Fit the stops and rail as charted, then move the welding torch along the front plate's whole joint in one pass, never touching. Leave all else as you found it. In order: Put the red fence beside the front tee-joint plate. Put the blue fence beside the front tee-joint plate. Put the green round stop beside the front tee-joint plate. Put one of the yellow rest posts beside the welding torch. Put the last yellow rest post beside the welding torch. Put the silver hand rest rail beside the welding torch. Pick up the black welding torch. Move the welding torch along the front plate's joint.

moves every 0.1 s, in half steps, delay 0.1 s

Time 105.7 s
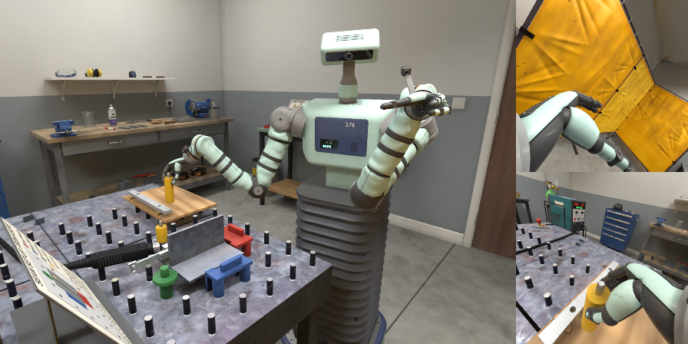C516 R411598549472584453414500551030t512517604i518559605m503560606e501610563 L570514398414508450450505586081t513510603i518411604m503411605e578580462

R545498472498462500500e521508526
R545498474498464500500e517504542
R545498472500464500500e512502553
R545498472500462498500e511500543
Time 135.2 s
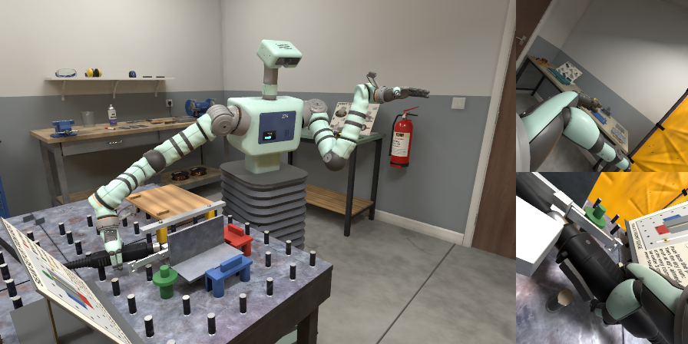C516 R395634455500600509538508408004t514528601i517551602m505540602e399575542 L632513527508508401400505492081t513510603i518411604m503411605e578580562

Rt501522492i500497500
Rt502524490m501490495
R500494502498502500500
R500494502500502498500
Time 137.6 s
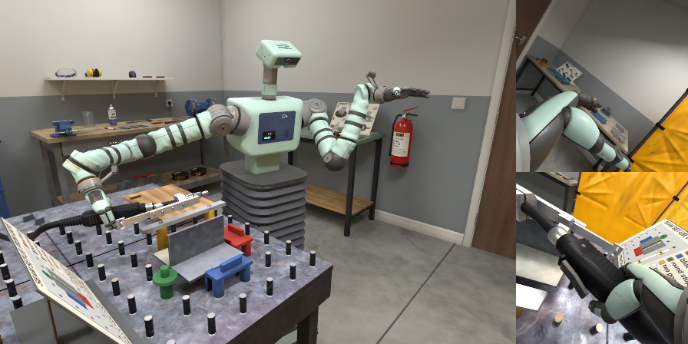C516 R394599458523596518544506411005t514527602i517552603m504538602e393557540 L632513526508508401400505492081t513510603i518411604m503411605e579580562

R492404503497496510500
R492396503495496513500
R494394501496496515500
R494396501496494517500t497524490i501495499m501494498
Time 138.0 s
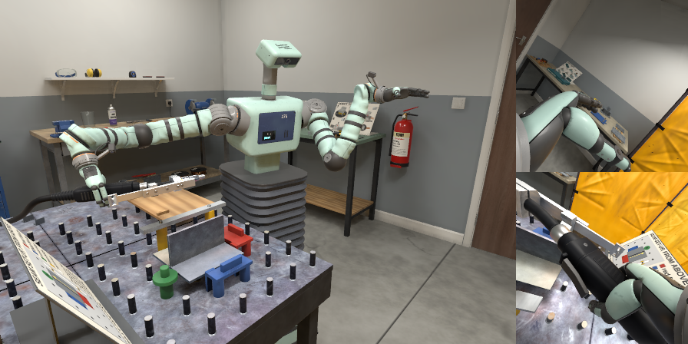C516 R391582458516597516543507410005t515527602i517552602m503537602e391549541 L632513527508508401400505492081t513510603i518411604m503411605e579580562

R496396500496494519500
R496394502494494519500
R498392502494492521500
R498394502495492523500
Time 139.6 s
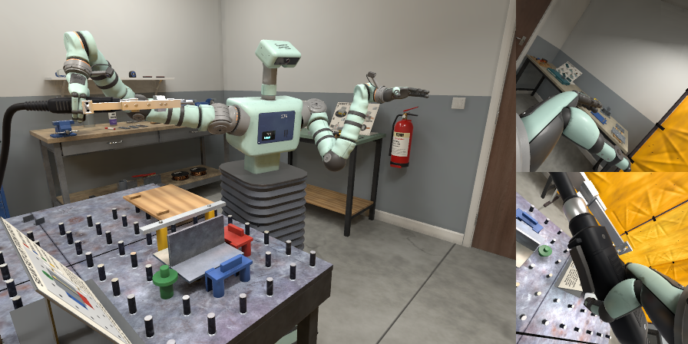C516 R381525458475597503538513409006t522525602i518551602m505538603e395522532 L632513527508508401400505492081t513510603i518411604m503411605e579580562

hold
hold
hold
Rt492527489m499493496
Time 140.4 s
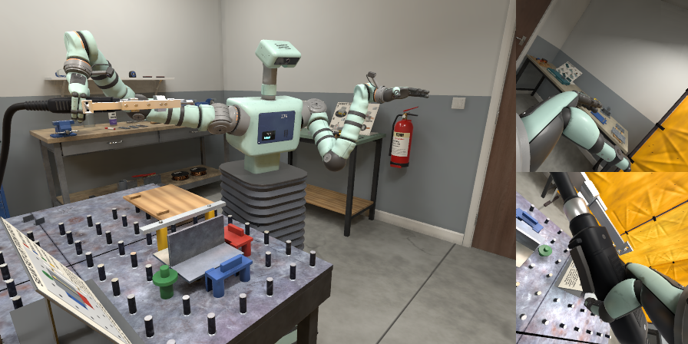C516 R381525458475597503538513409006t522526602i517551602m504537602e395522532 L632513527508508401400505492081t513510603i518411604m503411605e579580562

hold
hold
hold
hold
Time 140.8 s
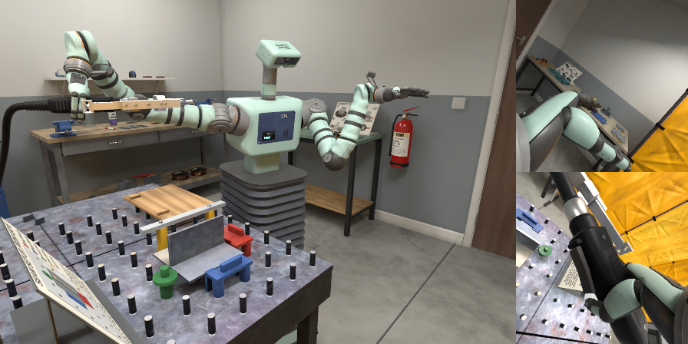C516 R381525458475597503538513409006t521526602i517551602m504537602e395522532 L632513527508508401400505492081t513510603i518411604m503411605e579580562

hold
hold
hold
Rt491527489m500494497 B500501499
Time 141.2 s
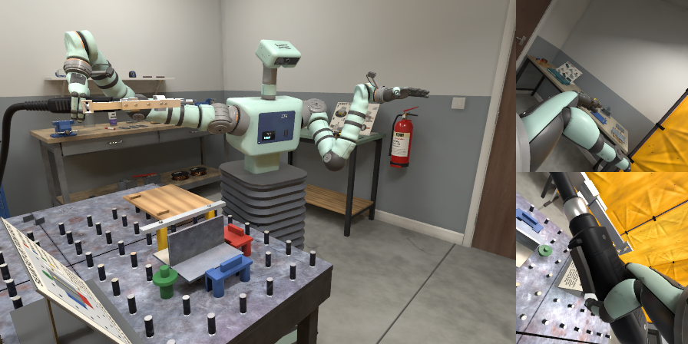C516 R381525458475597503538513409006t521526602i517551602m504537602e395522532 L632513527508508401400505492081t513510603i518411604m503411605e579580562

B498507495
B496517488
B494527480
B491538473
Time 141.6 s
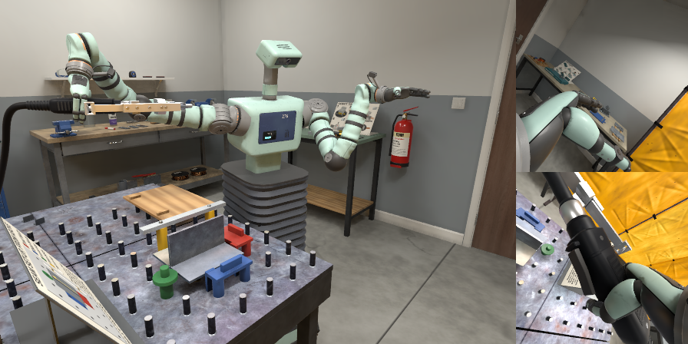C516 R380525463475597504536513408006t518526602i517551602m504538602e396522537 L633513526505509401400505495081t513510603i518411604m503411605e581580563

B489547466
B488554461
B487560457
B486563455
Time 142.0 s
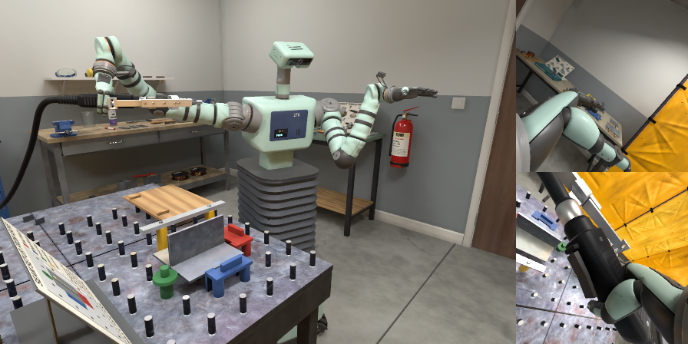C516 R383524494475597506527513405006t516526602i518551602m504539603e404522562 L641513530495508400400505506081t513510603i518411604m503411605e591580570

B487563454
Rt497526489i500495499m500491495 B487563455
B487560457
Rt500525490 B488554461
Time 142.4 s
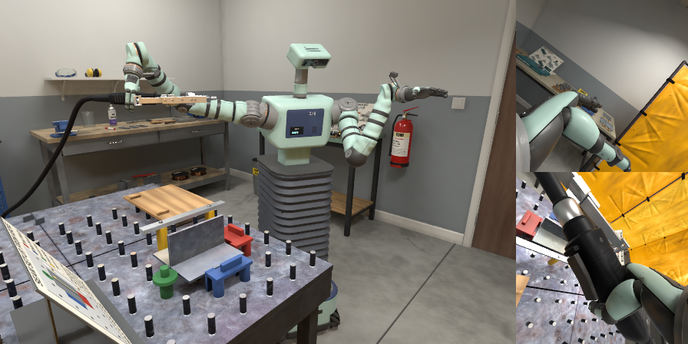C516 R390524531476597510514514402006t514526602i518551602m504539603e421522595 L650513530481508402402505519081t513510603i518411604m503411605e606580578

B490547466
B491539472
R504488498 B493528479
Rt501526490 B496517487
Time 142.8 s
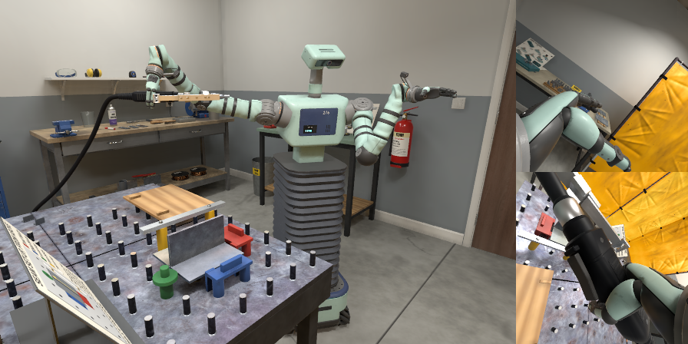C516 R399524559477597512504513401006t514526602i518551602m504539603e438522622 L657514531471508405405505529081t513510603i518411604m503411605e619580583

B500507494
B508498488
Rt502526489 B519492471
B530489455
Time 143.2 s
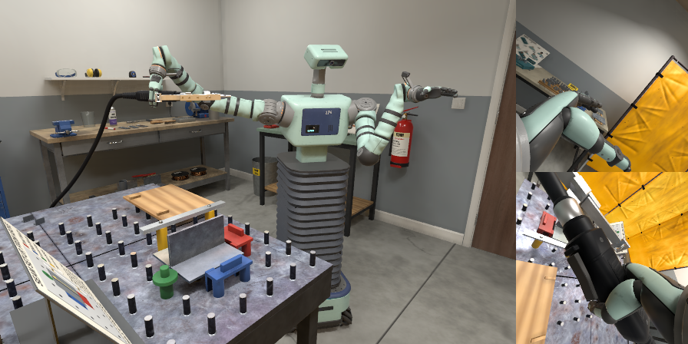C516 R396524564477597513501513401006t515526602i518551602m504539603e439522625 L654513527468508406406505533081t513510603i518411604m503411605e619580582

B537487445
B538486443
B535487448
B527490460
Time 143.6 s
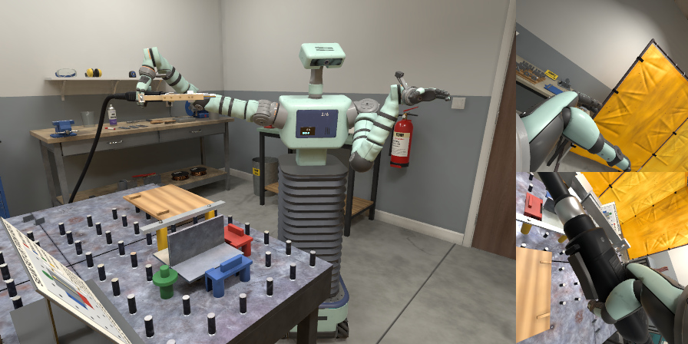C516 R381524574480596517485514402006t516526602i518551602m504539603e433522630 L629514496453509412412505548081t513510603i518411604m503411605e605580560

B514495478
Rt502526489
hold
hold
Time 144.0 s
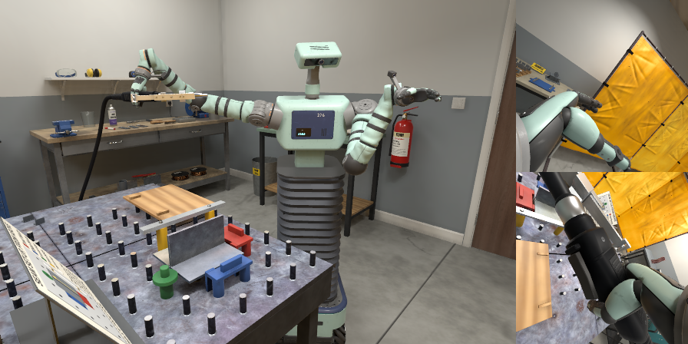C516 R375524581481597517480513403006t517526602i518551602m504539603e431522634 L619513489448508415415505553081t513510603i518411604m503411605e597580549

hold
hold
hold
hold
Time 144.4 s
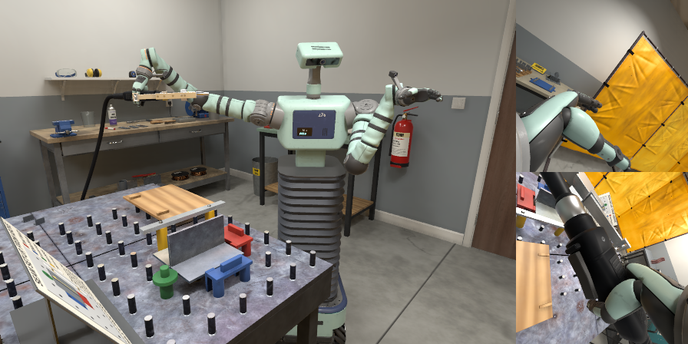C516 R376524580481597518480514403006t517526602i518551602m504539603e431522633 L619514488448509415415505553081t513510603i518411604m503411605e597580550

hold
hold
R508484503500500500500
hold
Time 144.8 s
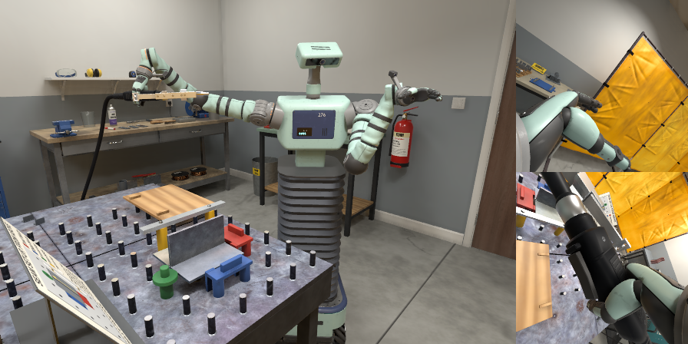C516 R376524581482597517480513403006t517526602i518551602m504539603e431522633 L620513489448508415415505553081t513510603i518411604m503411605e597580550

Rt502526489
hold
hold
hold
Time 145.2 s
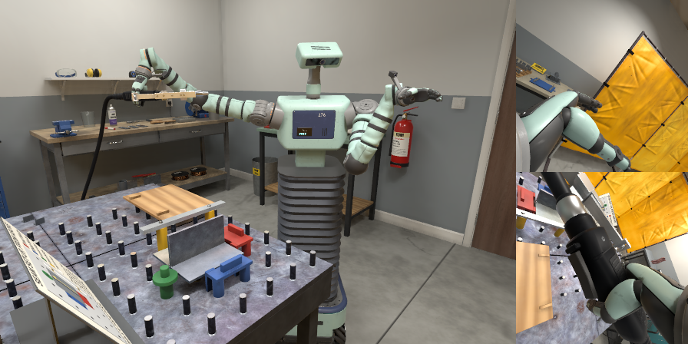C516 R376524581482597517480513403006t518526602i518551602m504539603e431522633 L619514489448508415415505552081t513510603i518411604m503411605e597580550

hold
hold
hold
hold
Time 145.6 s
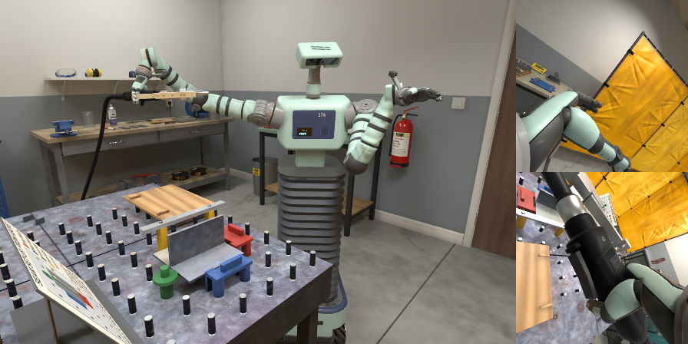C516 R376524581482597517480513403006t518526602i518551602m504539603e431522633 L619513489448508415415505553081t513510603i518411604m503411605e597580550

hold
R513490492495502511500
R516496480490504517500
R520500469485508522500
R524504463481510526500
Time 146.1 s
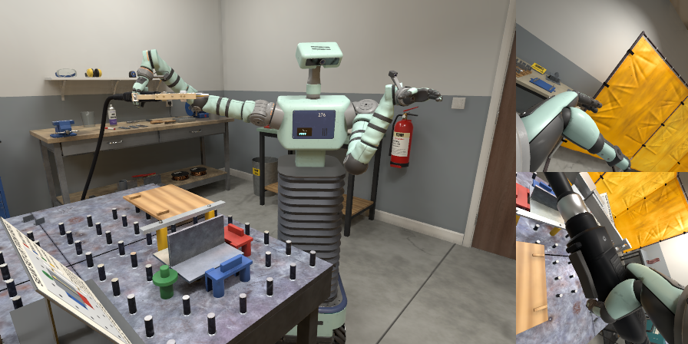C516 R377525578477596514478508403006t519526602i518551602m504539603e431525635 L619513489448508415415505553081t513510603i518411604m503411605e597580550

R529508458480508531500
R533510460478508533500
R538514461478508531500
R542518463478508531500
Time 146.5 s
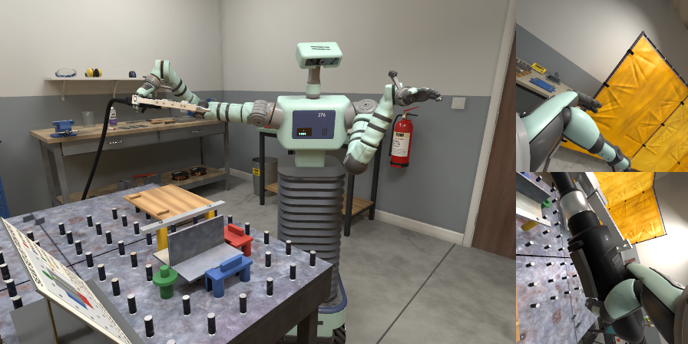C516 R380530569459591501471489405006t520526602i518551602m504539603e431535642 L619513489448508415415505553081t513510603i518411604m503411605e597580549

R546522464478508531500
R550526464478508531500
R554532463478510531500
R558536465478510533500
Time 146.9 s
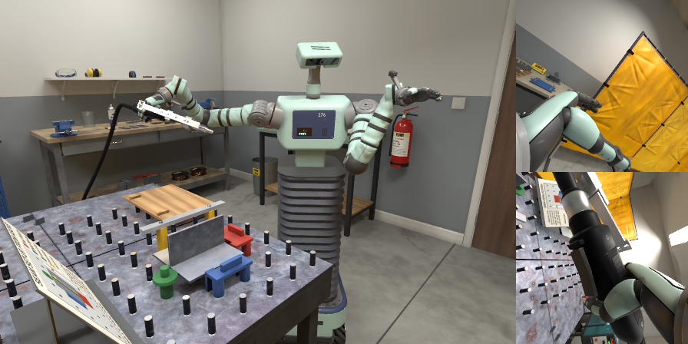C516 R387538560441580490470466411006t521526602i518550602m504539603e433547647 L619513489448508415415505552081t513510603i518411604m503411605e597580550

R562540466480508533500
R566546466480508531500t496526489i499496499m500491494
R568554466480508531500
R570558465480508531500
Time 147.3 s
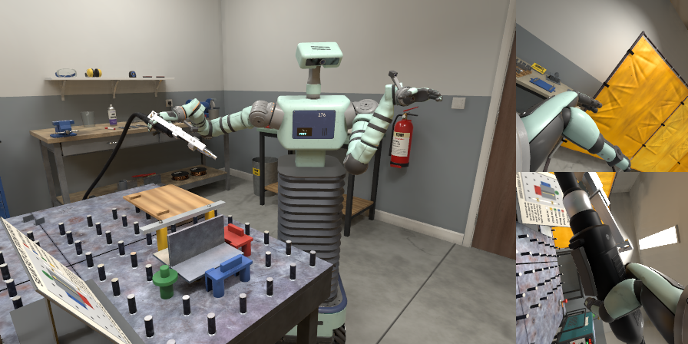C516 R399550551422560481474442423005t522526602i517550602m504538602e438567645 L619513489448508415415505552081t513510603i518411604m503411605e597580550

R574564465480510531500
R576566465479510529500
R577566467481510528500
R573564469483510526500t494526489m500492496
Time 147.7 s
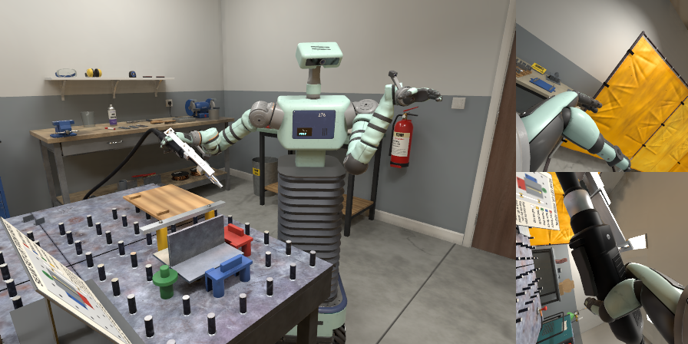C516 R412566542411539477484425436005t522526602i517550602m504538602e449587638 L619513489448508415415505552081t513510603i518411604m503411605e597580550

R560552477488508522500e541552469
R546534484492506515500e527532477
R527512493
hold
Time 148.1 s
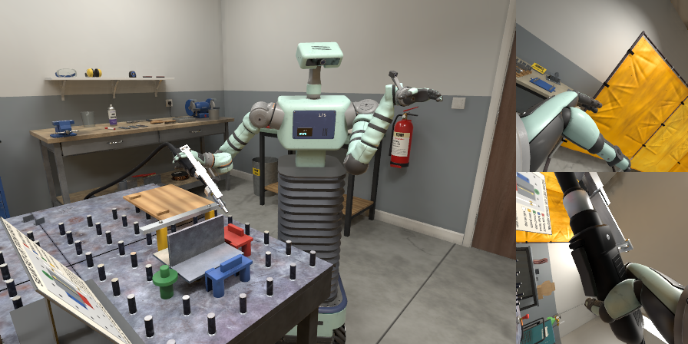C516 R422577537406525477492418444005t521526602i517550602m504538602e455595635 L619513489448508415415505552081t513510603i518411604m503411605e597580550

R510490503502504502500
hold
hold
hold
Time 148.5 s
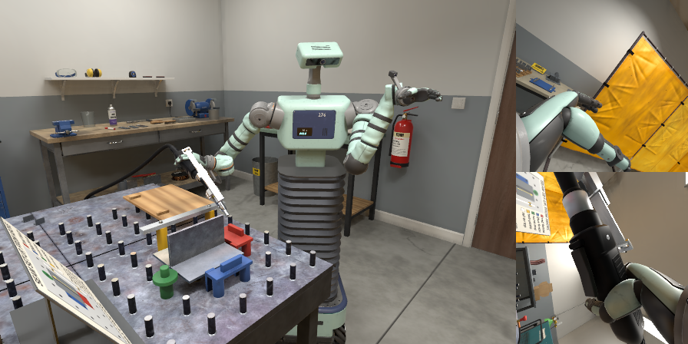C516 R422578537406524477492417444005t521526602i517550602m504538602e455595635 L619513489448508415415505553081t513510603i518411604m503411605e597580550

hold
Rt494526489
hold
hold
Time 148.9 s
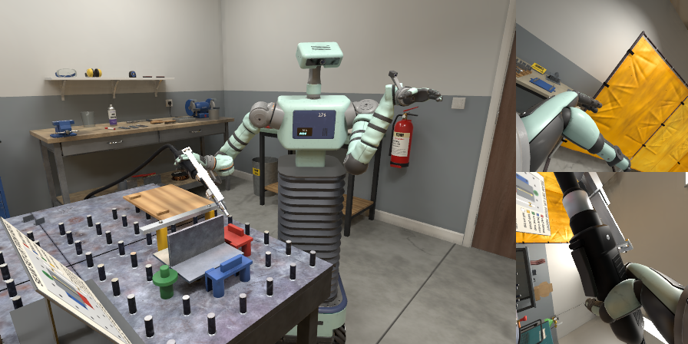C516 R422578537406524477492418444005t521526602i517550602m504538602e455595635 L619514489448508415415505553081t513510603i518411604m503411605e597580550

hold
hold
hold
hold
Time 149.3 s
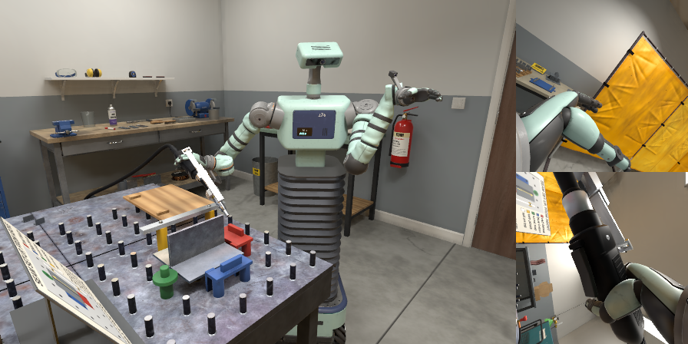C516 R422578537406524477492417444006t520526602i517550602m504538602e455595635 L619513489448508415415505553081t513510603i518411604m503411605e597580550

hold
hold
hold
Rt493526489i501497499
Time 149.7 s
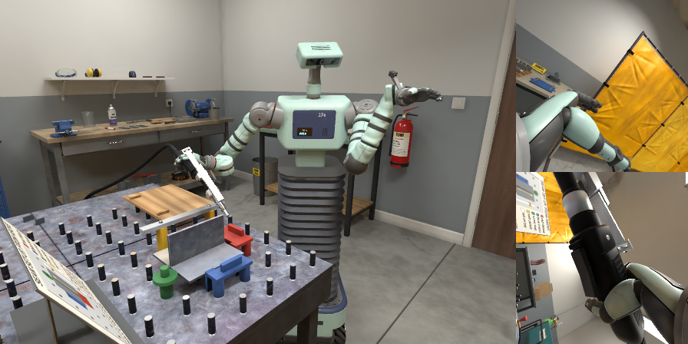C516 R422578537406524477492417444006t520526602i517550602m504538602e455595635 L619513489448508415415505553081t513510603i518411604m503411605e597580550

hold
hold
Ri500498500
hold
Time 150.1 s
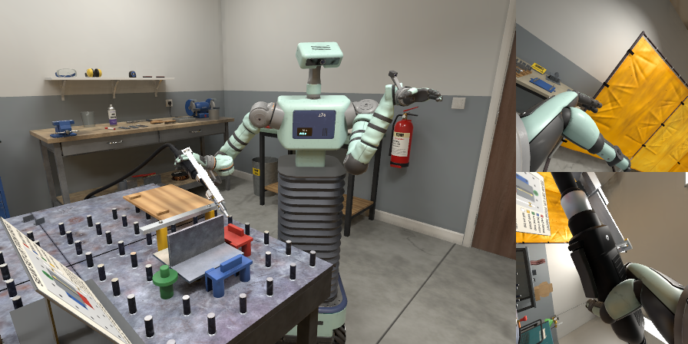C516 R422578537406524477492417444005t519526602i518550602m504538602e455595635 L619513489448508415415505553081t513510603i518411604m503411605e597580550

hold
hold
hold
hold
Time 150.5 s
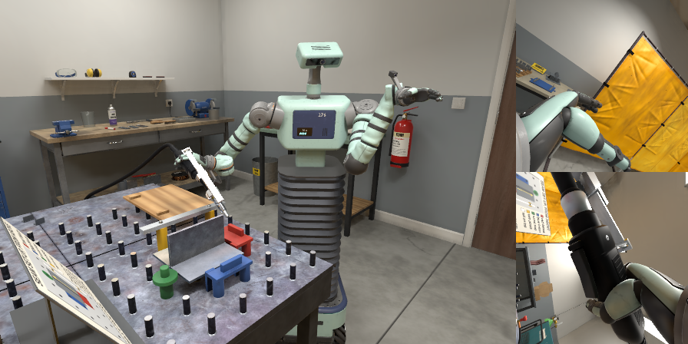C516 R422578537406524477492417444006t519526602i518550602m504538602e455595635 L619513489448508415415505553081t513510603i518411604m503411605e597580550

hold
hold
hold
hold
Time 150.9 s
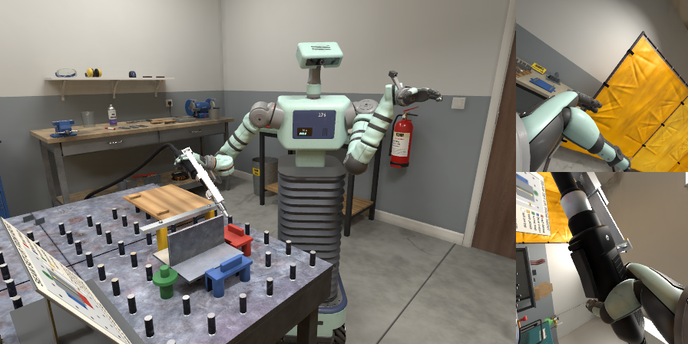C516 R422578537406524477492417444006t519526602i518550602m504538602e455595635 L619513489448508415415505553081t513510603i518411604m503411605e597580550

hold
hold
hold
hold
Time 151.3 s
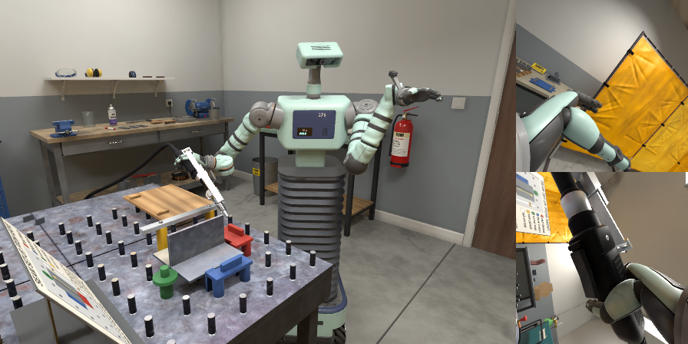C516 R422578537406524477492417444006t519526602i518550602m504538602e455595635 L619513489448508415415505553081t513510603i518411604m503411605e597580550

hold
hold
hold
hold
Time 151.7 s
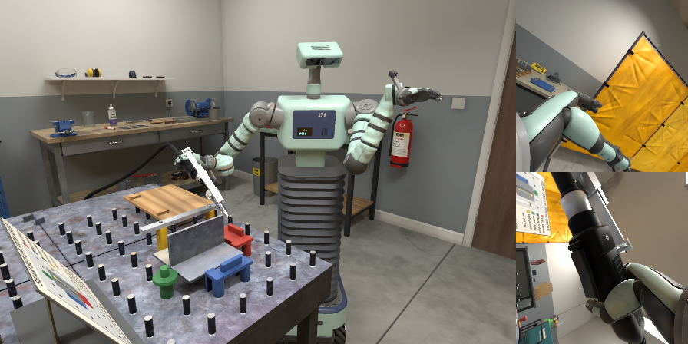C516 R422578537406524477492417444006t519526602i518550602m504538602e455595635 L619513489448508415415505553081t513510603i518411604m503411605e597580550

hold
hold
hold
hold
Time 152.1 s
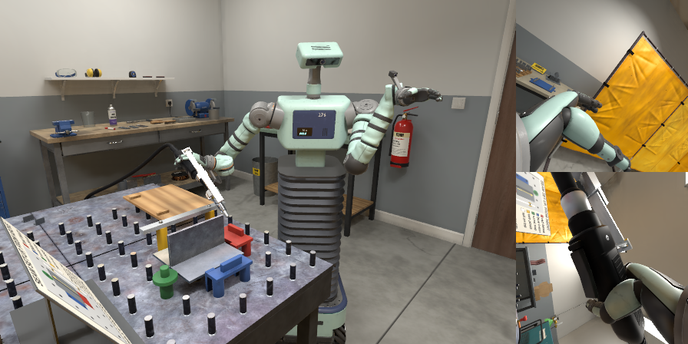C516 R422578537406524477492417444006t519526602i518550602m504538602e455595635 L619513489448508415415505553081t513510603i518411604m503411605e597580550

R507496489504502500500
R503504475504498500500
R502506469504498500500
R503504471506498499500
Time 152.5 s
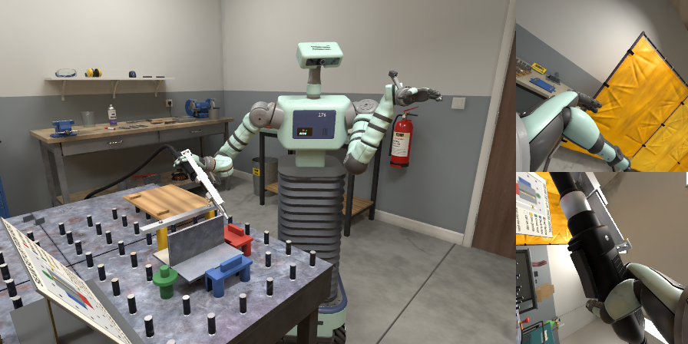C516 R421580533407525475493418443006t518526602i518550602m504538602e455595631 L620513489448508415415505553081t513510603i518411604m503411605e597580550

R502502482
R503498494502502500500
R504496498
R504496498502502498500
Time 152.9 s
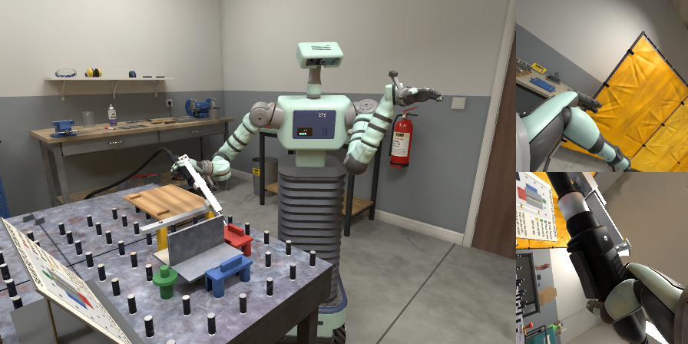C516 R420582530407526473494419442006t517526602i518550602m504538602e454595630 L619514489448508415415505553081t513510603i518411604m503411605e597580550

R504498498
R502496498
R502496498500502498500
R504494498t498526489
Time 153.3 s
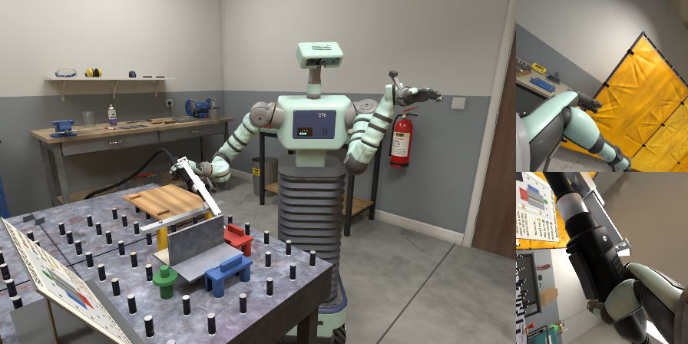C516 R419584528407527473494419441006t516526602i518550602m504538602e454595629 L620514489448508415415505553081t513510603i518411604m503411605e597580550

R504494500
R504494500
R504494500
R504494502e495496495
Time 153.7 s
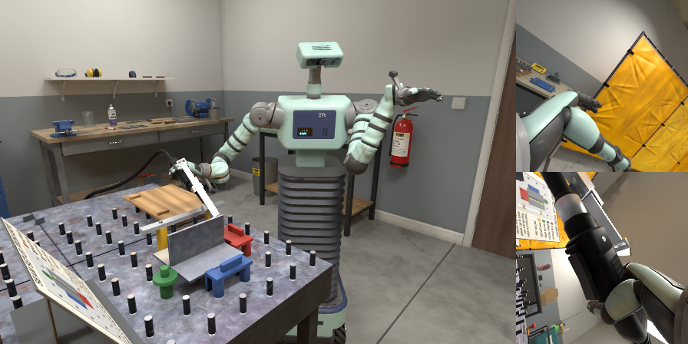C516 R419585527408527473494419442006t516526602i518550602m504538602e454595628 L620514489448508415415505553081t513510603i518411604m503411605e597580550

R504492502500500498500e494496497
R504492502t500526489
hold
hold
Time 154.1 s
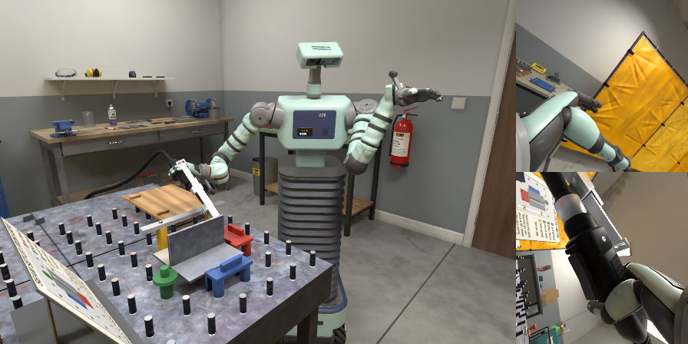C516 R418586527408527472494419442006t516526602i518550602m504538602e453595628 L620514489448508415415505553081t513510603i518411604m503411605e597580550

hold
R502494502
R500498502
R498500502
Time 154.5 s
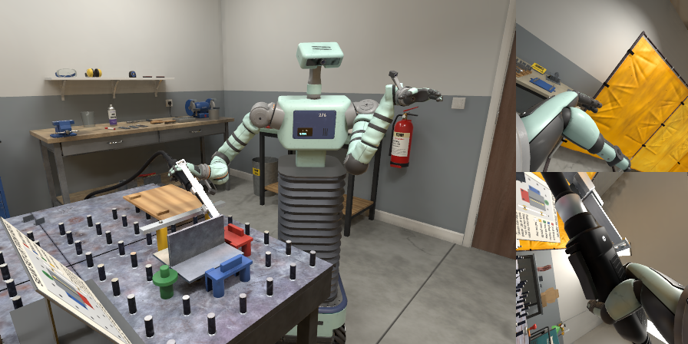C516 R418586527408527472494419442006t517526602i518550602m504538602e453595628 L620514489448508415415505553081t513510603i518411604m503411605e597580550

R498500502
R498498500500500496500
R496496497
R493494493500502498500t501526489i500496499
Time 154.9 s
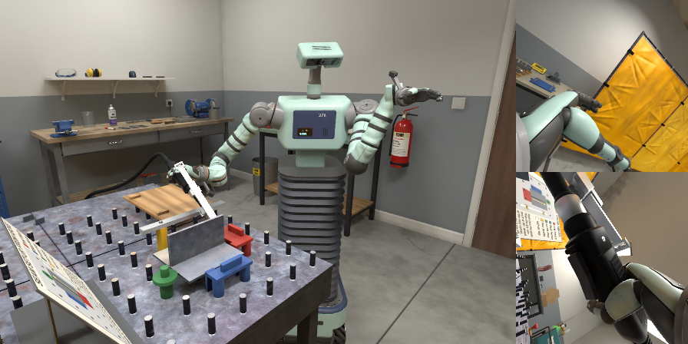C516 R417588526408527471494419442006t516526602i518550602m504538602e453595628 L620514489448508415415505553081t513510603i518411604m503411605e597580550

R491492489
R493490489
R493490491
R493490491
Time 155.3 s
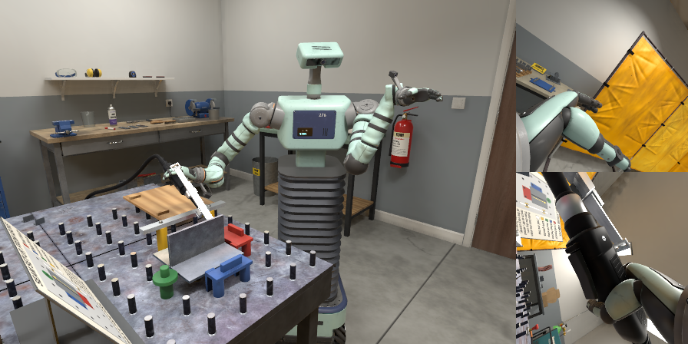C516 R413588524408527471494419442005t518526602i518550602m504538602e452594625 L620514489448508415415505553081t513510603i518411604m503411605e597580550

R493490489
R493490489
R493492489
R493490489
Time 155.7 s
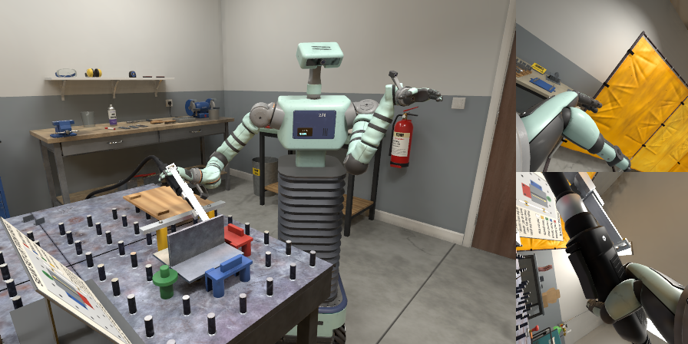C516 R411588521408527471494419442005t518526602i518550602m504538602e452594623 L620514489448508415415505553081t513510603i518411604m503411605e597580550

R493490491
R493490491
R493490489
R495488489
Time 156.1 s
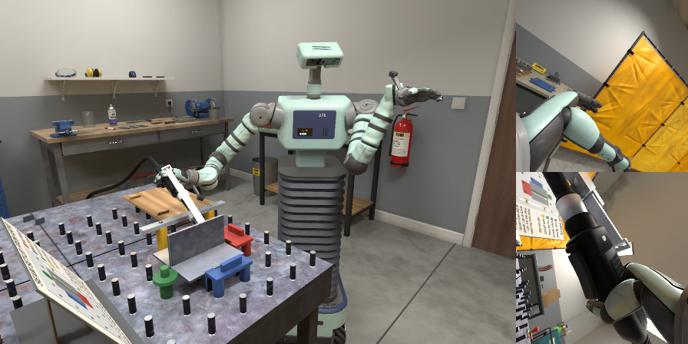C516 R408589518408528472494419442005t518526602i518550602m504538602e451593620 L620514489448508415415505553081t513510603i518411604m503411605e597580550

R495490491
R493490489
R493490489e494492481
R493490491e494492481
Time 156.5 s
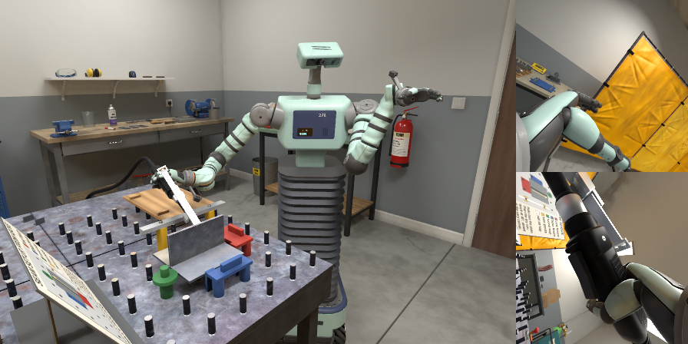C516 R405589515408527472494419442005t518526602i518550602m504538602e450592617 L620514489448508415415505553081t513510603i518411604m503411605e597580550

R493490491e496494482
R493490489e498496480
R493490489e498496480
R493490489e498496480
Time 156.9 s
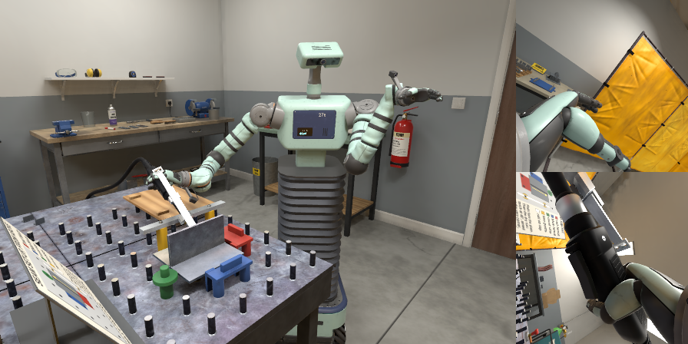C516 R402589512408527472494419442005t518526602i518550602m504538602e449591613 L620514489448508415415505553081t513510603i518411604m503411605e597580550

R493490489e498496480
R493490491e498496482
R495490491e498496482
R499490494t501526489i499497499
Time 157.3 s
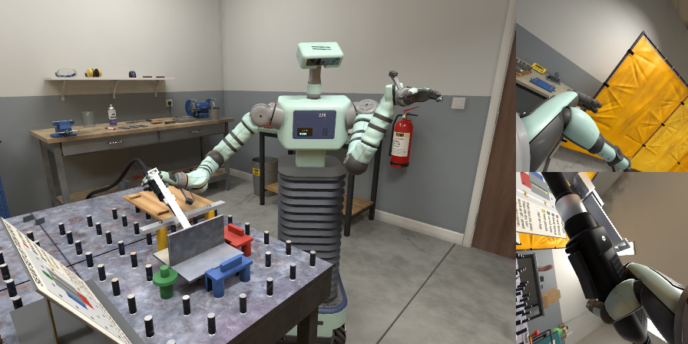C516 R399589510408527472494419442005t518526602i518550602m504538602e448590611 L620514489448508415415505553081t513510603i518411604m503411605e597580550

hold
hold
hold
hold
